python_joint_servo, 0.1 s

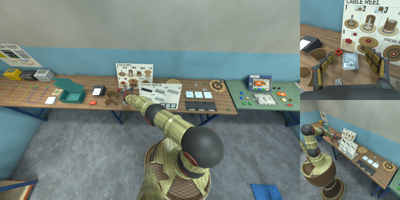R joints -42 15 97 23 57 -19 135, 678 474 1014, 78 32 -54, 38 -92 0, 106. Torso joints 404. Base. Camera 43 198 1878, 50 1 -87, 3 -100 0
arm.servo_j([-0.726, 0.268, 1.685, 0.399, 0.995, -0.334, 2.357])
arm.gripper.move(0.106)
torso.move(0.404)
base.move(0.000, 0.000, 0.000)

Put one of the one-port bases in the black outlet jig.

arm.servo_j([-0.722, 0.321, 1.641, 0.400, 0.966, -0.337, 2.385])
